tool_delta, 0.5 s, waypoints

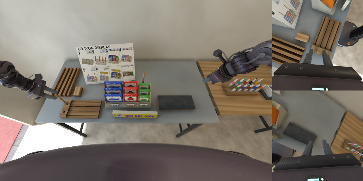R 399 483 386, 0 92 38, 83 -22 52, 34. L -515 608 354, 39 91 11, 27 0 -96, 33. Base. Head 0 57. Camera 774, 0 84 54, 100 0 0

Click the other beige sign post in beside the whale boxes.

R500500500500500500500 L500500526500500500500 B500500500
